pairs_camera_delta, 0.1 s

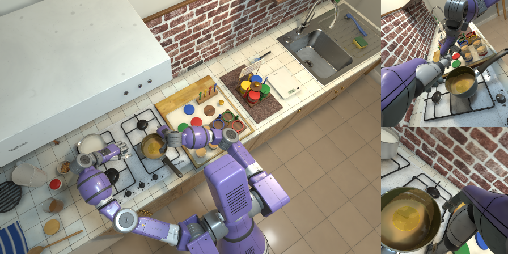R -150 66 1312, -1 40 92, -59 -74 32, 82, tips 15 -2 125, 23 95 127, 6 96 125, -10 40 66. L -351 152 1142, 8 35 93, -66 72 -22, 0, tips 65 -95 80, 23 -80 105, 5 -84 111, -13 -79 106. Base. Camera 1411, 1 -40 -92

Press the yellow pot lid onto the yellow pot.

R: position x=-46 y=+22 z=+14 rotation rx=+0.3 ry=-0.5 rz=-0.9 grip=-37 thumb thumb_x=+1 thumb_y=+34 thumb_z=-1 index index_x=-1 index_y=-9 index_z=+1 middle middle_x=+0 middle_y=-16 middle_z=-1 ring ring_x=+0 ring_y=+0 ring_z=-3 | L: position x=+0 y=+0 z=+0 thumb thumb_x=+0 thumb_y=+0 thumb_z=+0 index index_x=+0 index_y=-1 index_z=+0 middle middle_x=+0 middle_y=-1 middle_z=+0 ring ring_x=+0 ring_y=+0 ring_z=+0 | base forward=+0 left=+0 turn_left=+0.0
